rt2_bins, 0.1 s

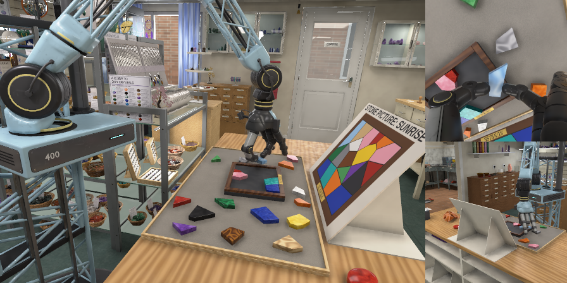R 548 432 57, 0 3 -100, 34 94 3, 22, tips 0 -24 158, 30 118 163, 0 21 160, -30 113 166. Camera 797 -408 383, -44 85 -30, 88 47 4

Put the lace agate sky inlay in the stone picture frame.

0 128 120 128 128 128 99 225 128 128 128 128 128 128 128 128 128 128 128 128
